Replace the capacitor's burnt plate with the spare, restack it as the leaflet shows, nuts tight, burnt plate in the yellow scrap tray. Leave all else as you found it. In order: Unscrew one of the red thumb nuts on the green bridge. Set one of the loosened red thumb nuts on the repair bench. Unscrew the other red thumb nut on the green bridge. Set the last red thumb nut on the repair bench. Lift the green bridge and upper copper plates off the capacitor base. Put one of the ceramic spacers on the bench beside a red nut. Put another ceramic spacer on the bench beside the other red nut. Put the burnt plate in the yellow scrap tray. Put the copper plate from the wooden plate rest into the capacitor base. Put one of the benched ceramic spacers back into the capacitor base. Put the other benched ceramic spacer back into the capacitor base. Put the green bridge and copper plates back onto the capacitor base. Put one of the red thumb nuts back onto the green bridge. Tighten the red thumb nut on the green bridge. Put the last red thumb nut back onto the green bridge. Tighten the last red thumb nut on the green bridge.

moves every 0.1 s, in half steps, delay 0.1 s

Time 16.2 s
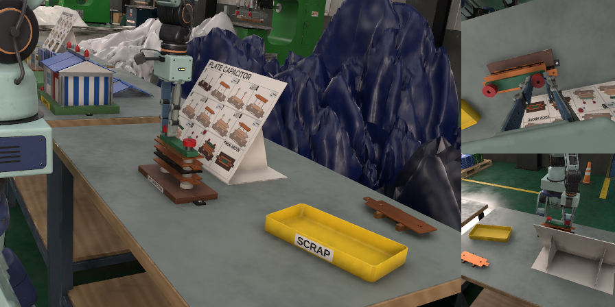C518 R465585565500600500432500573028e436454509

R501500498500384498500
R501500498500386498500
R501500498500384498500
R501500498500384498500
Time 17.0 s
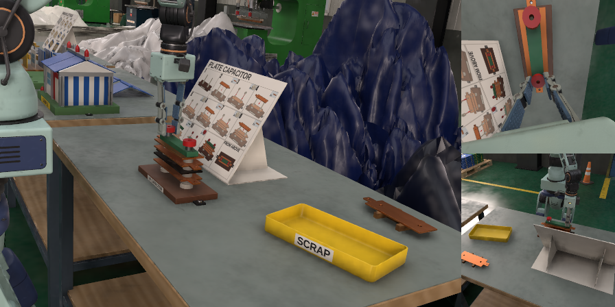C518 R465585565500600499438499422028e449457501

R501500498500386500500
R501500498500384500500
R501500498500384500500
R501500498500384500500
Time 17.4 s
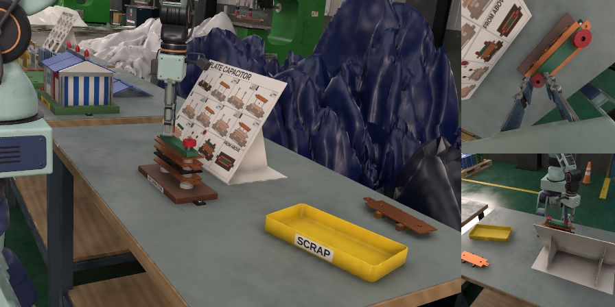C518 R465585565500600499517500401028e456461496

R501500498500384500500
R501500498500390500500
R501500498500396500500
R501500498500422500500
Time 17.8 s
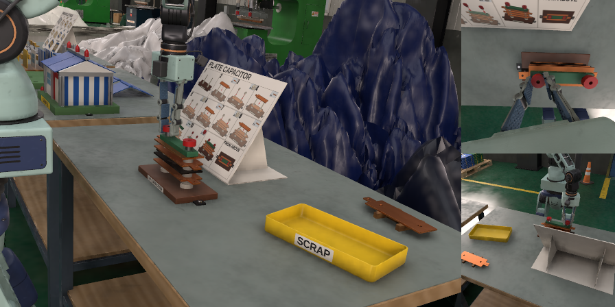C518 R465585565500600500584500445028e463465492

R501500498500462500500
hold
hold
R501502498500500500515
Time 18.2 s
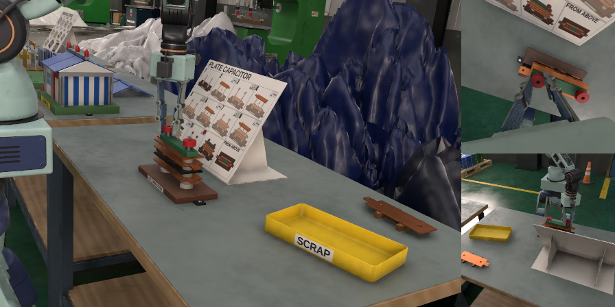C518 R465585565500600500592500460028e464467491

hold
hold
R498500500
R498498500500506500500
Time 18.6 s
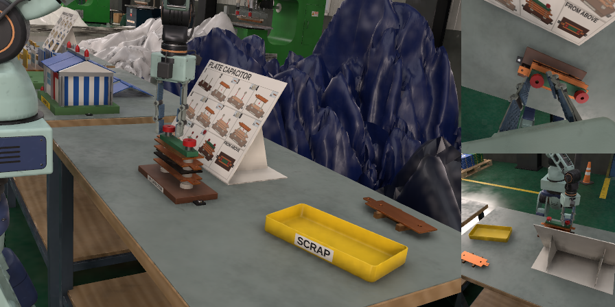C518 R465585564500600500592500460043e465467491

R498498500500540500500
R500500500502578500500
R498500500500600500500
R500500500500612500500
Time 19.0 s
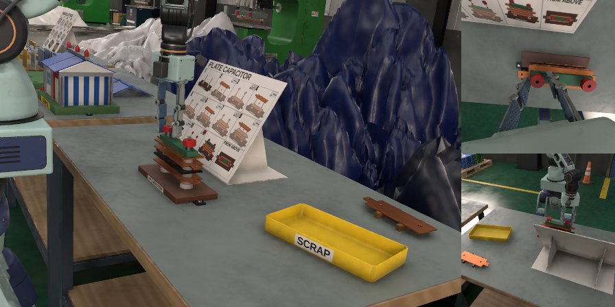C518 R465585564500600500562500421043e460463494

R500500502500614500500
R500500500500614500500
R500498500500614500500
R500500500500614500500
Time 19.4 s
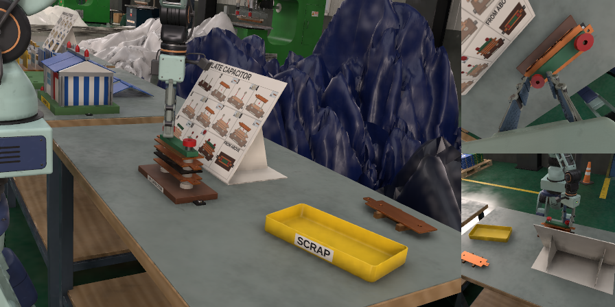C518 R465585564500600500481500402043e452459498

R500500500500612500500
R500500500500612500500
R500500500500616500500
R500498500500616500500
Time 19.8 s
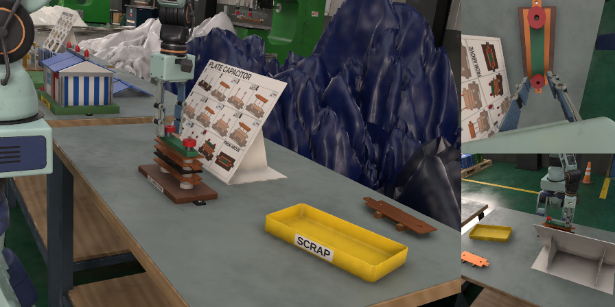C518 R465585564500600500413500450043e445456503

R500498500500612500500
R500500500500612500500
R500500500500614500500
R500500500500612500500
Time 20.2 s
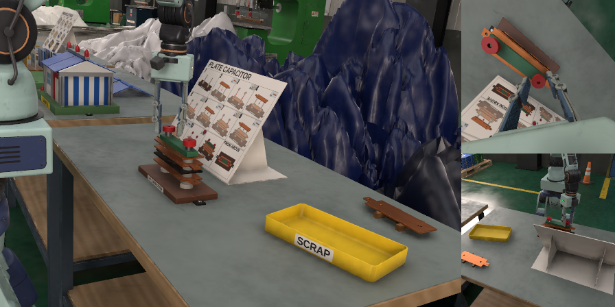C518 R465585564500600500405500531043e439454507

R500500500500616500500
R500500500500614500500
R500500502500612500500
R500500500500614500500
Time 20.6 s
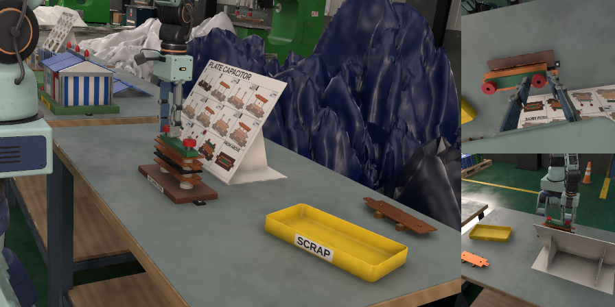C518 R465585564500600500462500592043e432454511

R500500500500614500500e477498516
R500500500502614500500
R500500500502614500500
R500500500500614500500
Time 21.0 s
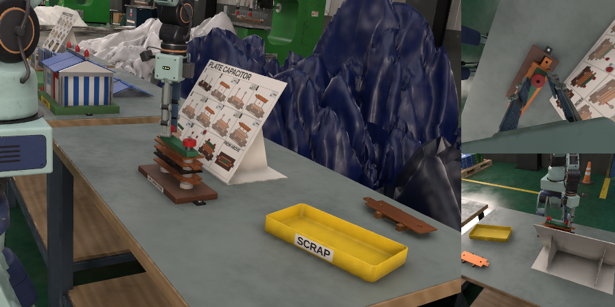C518 R465585564500600500544500590043e427453515

R500500500500614500500
R500500500500612500500
R500500498500614500500
R500500500500612500500
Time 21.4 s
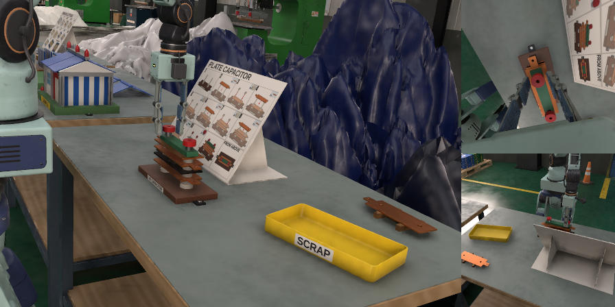C518 R465585564500600500597500524043e420455519

R500500500500604500500
R500500500500596500500
R500502500500556500500
R500500500500520500500
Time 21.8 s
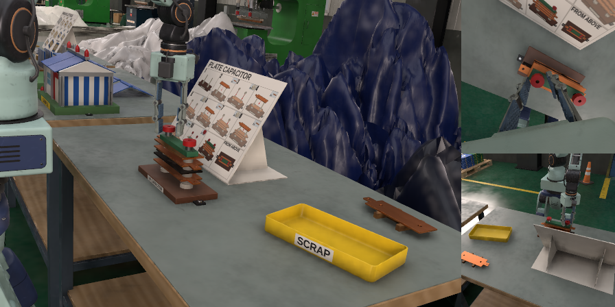C518 R465585564500600500592500461043e415456523

hold
hold
R498500500500498500460
R500500500500498500460
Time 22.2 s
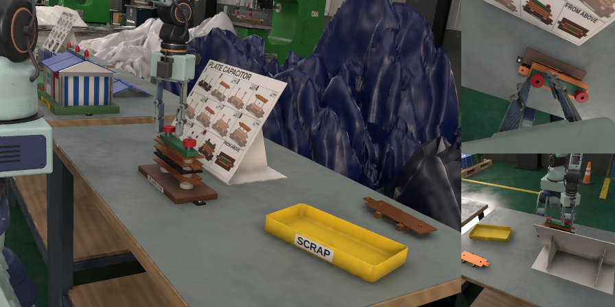C518 R465585564500600500592500460041e415456523

R500500500500500500460
R500500500500500500500
hold
hold
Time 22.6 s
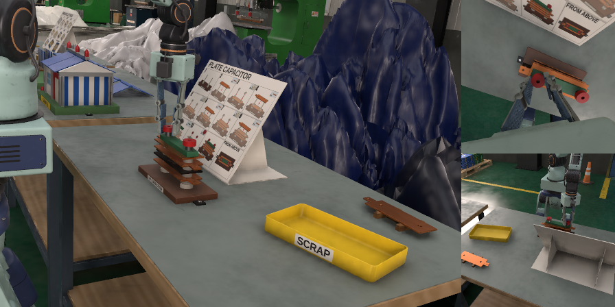C518 R465585564500600500592500460028e415456523

R502500500500494500500
R502500500500460500500
R502500500500422500500
R502500500500400498500
